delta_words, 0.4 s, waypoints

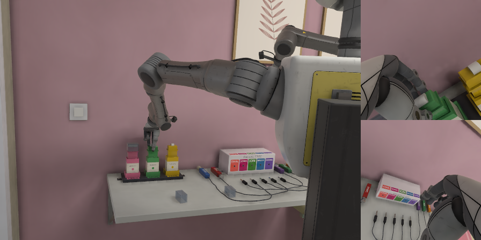R 391 108 1337, 0 100 0, 13 0 99, 104, tips 9 -10 133, 25 112 135, 7 113 135, -11 113 131. L -120 406 1525, -3 100 0, 34 1 -94, 21, tips 15 -30 134, 26 -66 135, 6 -66 134, -11 -47 60. Camera 563, 1 17 99, 100 -5 0

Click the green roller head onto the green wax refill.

R right 0 L left 1 up 14 near 2 tipaway 0 open 8t499504499i500494499m500493500r500500502
